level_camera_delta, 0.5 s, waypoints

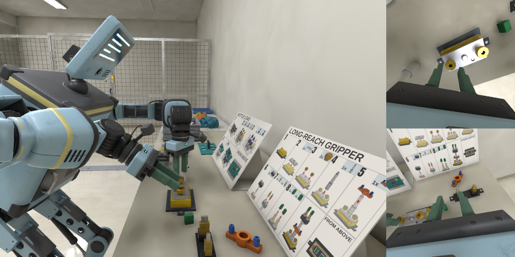R -46 246 528, 82 57 1, 0 1 -100, 36. L -45 309 749, -1 100 0, -55 0 -83, 36. Base. Camera 407, 0 20 98, 100 -1 0

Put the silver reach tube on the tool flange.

R500500500 L501484510500472500501 B500500500
